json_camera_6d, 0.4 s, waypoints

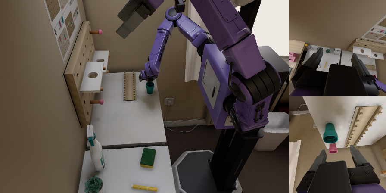R 15 -116 1400, -12 20 97, -98 16 -15, 79. L -57 -197 579, -69 56 45, -6 -67 74, 94. Base. Camera 1723, -2 -74 -67
{"right": {"position": [0.015, -0.116, 1.400], "rotation": [0.184, 0.967, -0.175, -0.976, 0.158, -0.153], "gripper": 0.079}, "left": {"position": [-0.057, -0.197, 0.579], "rotation": [-0.717, -0.488, -0.497, -0.062, -0.666, 0.744], "gripper": 0.094}, "base": [0.000, 0.000, 0.000]}

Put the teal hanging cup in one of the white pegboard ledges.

{"right": {"position": [0.033, -0.105, 1.430], "rotation": [0.189, 0.974, -0.126, -0.973, 0.168, -0.159], "gripper": 0.079}, "left": {"position": [-0.058, -0.197, 0.579], "rotation": [-0.717, -0.488, -0.497, -0.062, -0.666, 0.744], "gripper": 0.094}, "base": [0.000, 0.000, 0.000]}
